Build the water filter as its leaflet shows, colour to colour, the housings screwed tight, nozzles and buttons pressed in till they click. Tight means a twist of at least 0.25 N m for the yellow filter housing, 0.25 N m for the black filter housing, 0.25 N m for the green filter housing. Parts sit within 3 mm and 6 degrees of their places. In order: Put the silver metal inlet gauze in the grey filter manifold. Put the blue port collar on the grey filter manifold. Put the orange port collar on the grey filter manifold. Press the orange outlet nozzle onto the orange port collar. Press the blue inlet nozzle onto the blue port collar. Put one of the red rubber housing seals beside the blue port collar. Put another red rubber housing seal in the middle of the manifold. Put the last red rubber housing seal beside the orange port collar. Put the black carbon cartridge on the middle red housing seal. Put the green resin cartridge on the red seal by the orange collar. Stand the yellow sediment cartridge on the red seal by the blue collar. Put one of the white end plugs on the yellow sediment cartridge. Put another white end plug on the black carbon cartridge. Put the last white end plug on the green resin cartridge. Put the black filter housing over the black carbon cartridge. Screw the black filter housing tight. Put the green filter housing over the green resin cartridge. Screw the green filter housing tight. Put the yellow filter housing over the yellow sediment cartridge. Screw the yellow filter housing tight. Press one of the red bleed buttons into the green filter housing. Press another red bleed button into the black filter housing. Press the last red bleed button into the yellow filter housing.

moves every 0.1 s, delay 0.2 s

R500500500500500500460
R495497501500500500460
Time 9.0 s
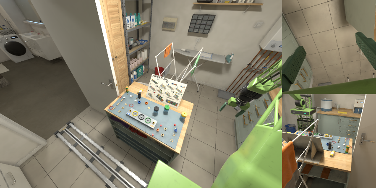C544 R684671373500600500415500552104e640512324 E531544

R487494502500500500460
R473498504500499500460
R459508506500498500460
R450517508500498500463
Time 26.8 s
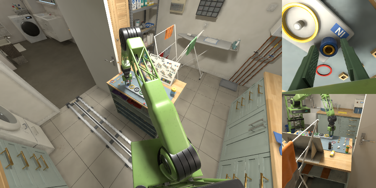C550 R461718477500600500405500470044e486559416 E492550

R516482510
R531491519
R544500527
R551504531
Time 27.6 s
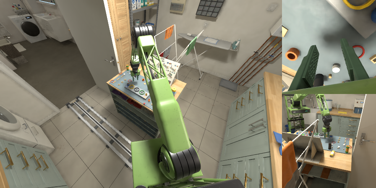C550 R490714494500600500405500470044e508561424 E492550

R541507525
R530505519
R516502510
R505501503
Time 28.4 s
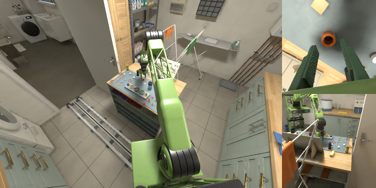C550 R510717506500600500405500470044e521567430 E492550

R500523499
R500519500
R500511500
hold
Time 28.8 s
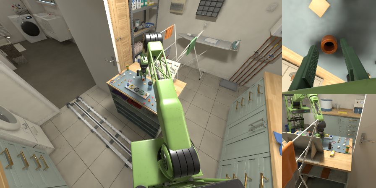C550 R510726506500600500405500470044e521573432 E492550

hold
hold
R500500500500500500460
R500500500500500500460
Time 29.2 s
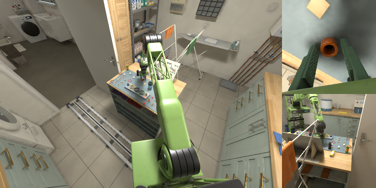C550 R510726506500600500405500470044e521574432 E492550

R500500500500500500460
R500500500500500500469
hold
hold
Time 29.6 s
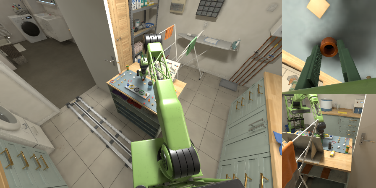C550 R510726506500600500405500470031e521574432 E492550

R500498500
R500487500
R500474499
R501458493
R502449485
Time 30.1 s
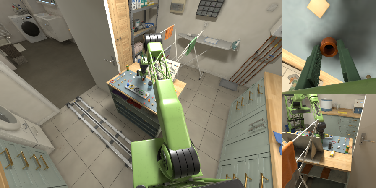C550 R510722506500600500405500470031e521570431 E492550

R503453468499500500500
R505467452
R506483442
R506493437
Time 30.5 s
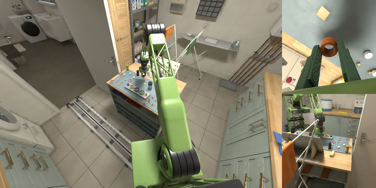C550 R511703496500600501405500470031e522549421 E492550

R506500436
R507502436
R507502436
R506503437
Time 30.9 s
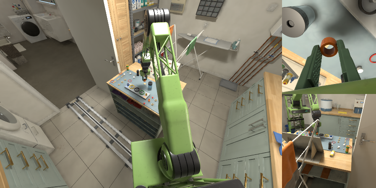C550 R513700470500600501405500470031e522535412 E492550

R506507438
R506511444
R504517461
R502520479
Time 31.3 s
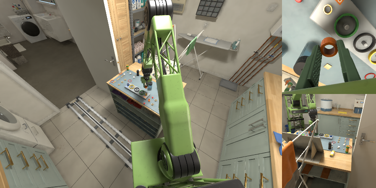C550 R516702443500600500405500470031e522529408 E492550

R501514492
hold
hold
R500500500
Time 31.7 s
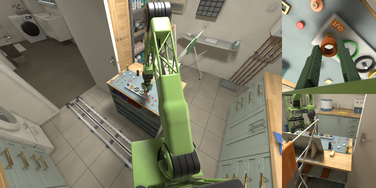C550 R517709434500600500405500470031e521532410 E492550

R500502500
R500506500
R500510500
R500512500
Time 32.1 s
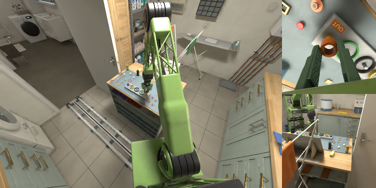C550 R517709435500600500405500470031e521533411 E492550

R500512500
R500512500
R500511500
R500511500
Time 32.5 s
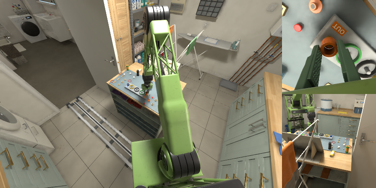C550 R517714434500600500405500470031e521538414 E492550

R500511500
hold
R500501500
hold
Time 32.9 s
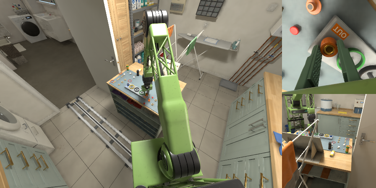C550 R517718434500600499405500470031e520541416 E492550

R500501500
R500501500500500500510
hold
R500500500
R500498500
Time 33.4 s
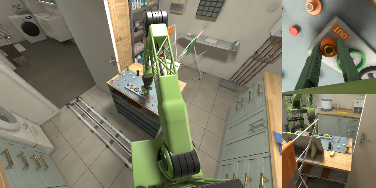C550 R517719434500600500405500470039e520541416 E492550

R500495500
R501487498
R504480492500498500500
R510481478500496500500
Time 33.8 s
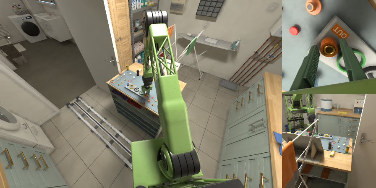C550 R517717434500600500405500470041e521539414 E492550

R516488466500494500500
R516495465500493500500
R513498472500495500500
R507500485500497500500
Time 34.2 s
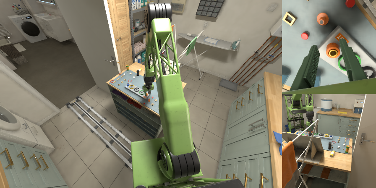C550 R522710422500600500407500462041e524532411 E492550

R503500495
hold
hold
R500510500
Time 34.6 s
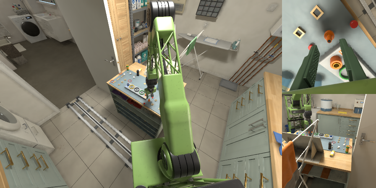C550 R525710418500600500409500460041e526532410 E492550

R499521500
R499528501
R500528500
R500525500
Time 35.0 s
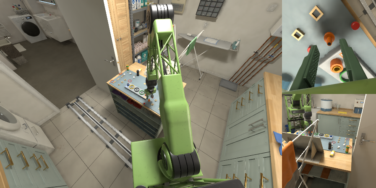C550 R524716418500600500408500460041e525539415 E492550

R500521501
R500512500
hold
hold
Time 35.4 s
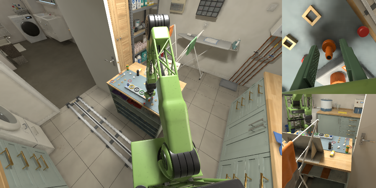C550 R524726418500600500408500460041e524547420 E492550

R500500500500500500460
R500500500
hold
hold
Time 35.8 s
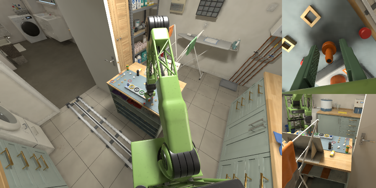C550 R524726418500600500408500460031e524547420 E492550

hold
hold
R500498500
R500489500
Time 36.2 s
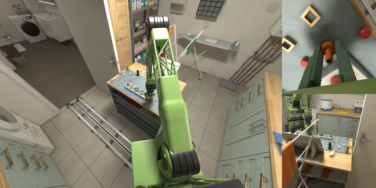C550 R524726418500600500408500460024e524547420 E492550

R499479501
R497469506
R494465513
R489472525
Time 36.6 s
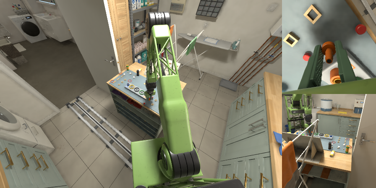C550 R523716420500600500408500460024e524539415 E492550

R485483533
R485492532
R489495524
R494498513
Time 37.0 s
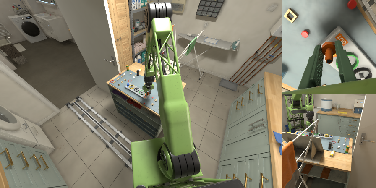C550 R518709432500600500408500460024e522532410 E492550

hold
hold
hold
R500505500
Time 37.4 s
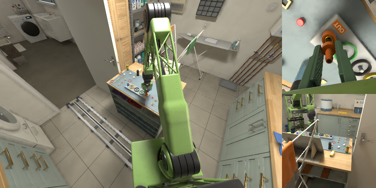C550 R517709435500600500408500460024e521533411 E492550

R500510500
R500511500
R500510499
R500508499
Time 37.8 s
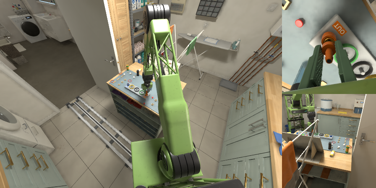C550 R517713435500600500408500460024e521535412 E492550

R500508500
R500509500
R500510500
hold
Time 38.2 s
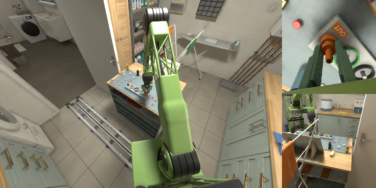C550 R517715435500600500408500460024e520538414 E492550

R501507500
hold
hold
R500501500
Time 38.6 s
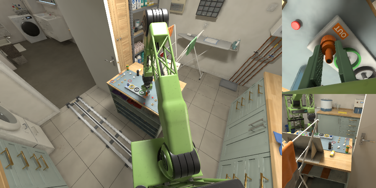C550 R517716435500600500408500460024e520539415 E492550

R500499500
R500498500
hold
hold
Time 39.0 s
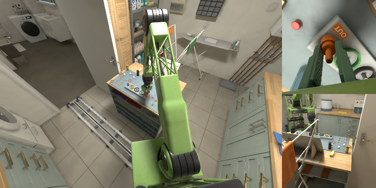C550 R517716435500600500408500460024e520539414 E492550

R501498500500500500516
hold
hold
R500499499
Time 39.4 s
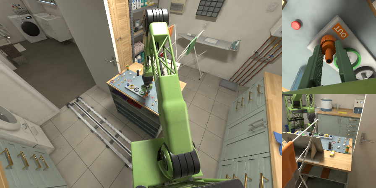C550 R517715435500600500408500460039e521538414 E492550

hold
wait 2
R500499500
R500493500
R500483500
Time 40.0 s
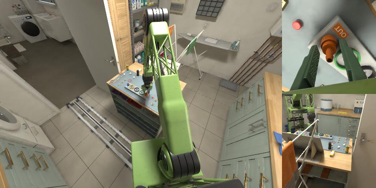C550 R517715434500600500408500460040e521538414 E492550

R500473500
R501466499500501500500
R511472496500504500500
R526486489500509500500
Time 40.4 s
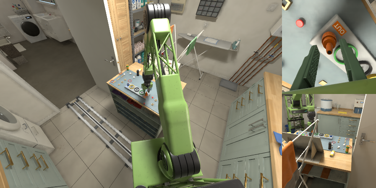C550 R517707434500600500408500460040e522529408 E492550

R541500484500514500500
R550507479499518500500
R555510477500520500500
R556512477500520500500
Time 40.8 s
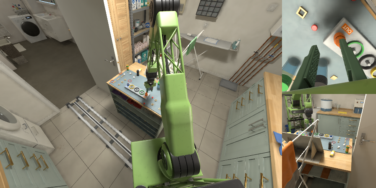C550 R533702428500600500402500478040e535525407 E492550

R555513477500520500500
R554513477500519500500
R547511479500516500500
R537509484499513500500
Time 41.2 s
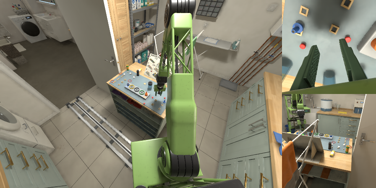C550 R554707419500600500400500505040e556529409 E492550

R523505490499509500500
R510502495500504500500
hold
hold
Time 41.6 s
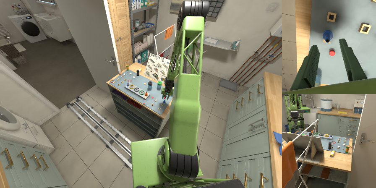C550 R567710413500600500402500522040e567531410 E492550

R500500501
hold
R500502500
R499510501
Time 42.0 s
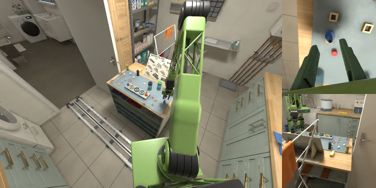C550 R567710413500600500402500522040e567531410 E492550

R498520501
R498527501
R499529500
R500525500
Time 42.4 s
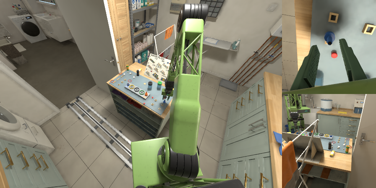C550 R567718413500600500402500522040e567539415 E492550

R500520500
R500511500
R500504500
hold
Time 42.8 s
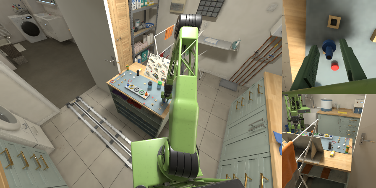C550 R567726413500600500402500522040e568547420 E492550

R500500500
R500500500500500500460
hold
hold
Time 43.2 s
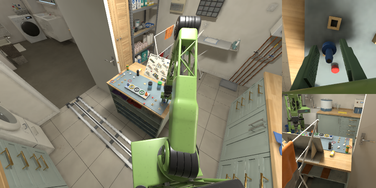C550 R567726413500600500402500522040e568547420 E492550

hold
hold
hold
R500498500
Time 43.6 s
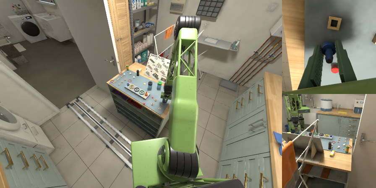C550 R567726413500600500402500522024e568547420 E492550

R500488500
R497477502
R487466507
R476462512
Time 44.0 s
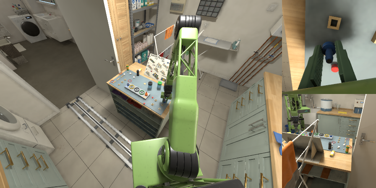C550 R567723413500600500402500522024e567542417 E492550

R465466518
R459474522
R457482523
R459485521
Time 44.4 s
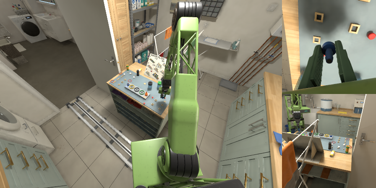C550 R553707421500600500402500522024e552529409 E492550

R458486522
R457486523
R463489519
R473492514
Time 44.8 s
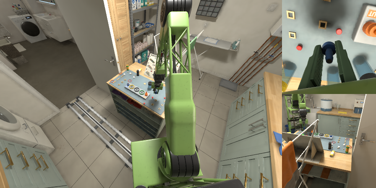C550 R537702429500600500402500522024e536525406 E492550

R486496508
hold
hold
hold
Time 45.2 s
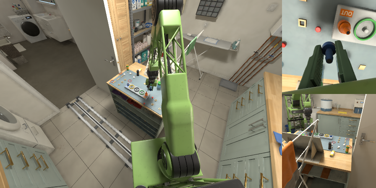C550 R527699434500600500402500521024e531524405 E492550

B500501500
B505505500
R500499500 B513513501
B523523502
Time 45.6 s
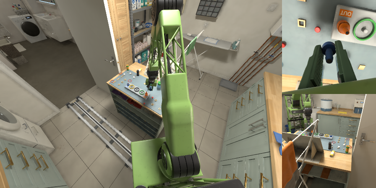C550 R527699434500600500402500522024e530524405 E492550

B532532504
B538539504
B542542504
B545544505
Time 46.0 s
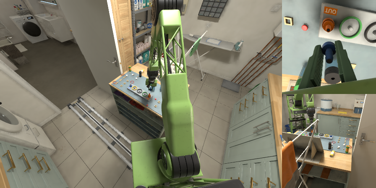C550 R527699434500600500402500522024e528523406 E492550

B545544505
B543542504
R500500500 B538537504
B532531503
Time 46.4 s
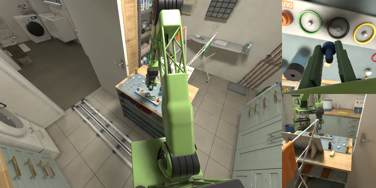C550 R527699434500600500402500521024e531523404 E492550

B524523503
B515514502
hold
hold
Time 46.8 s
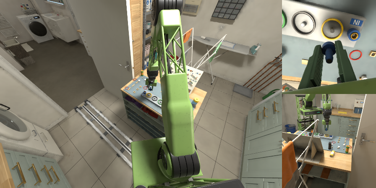C550 R527699434500600500402500521024e531523404 E492550

hold
hold
hold
hold
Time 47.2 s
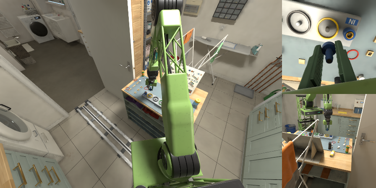C550 R527699434500600500402500522024e531523405 E492550

R499500500
R495498503
R490498507
R482510511
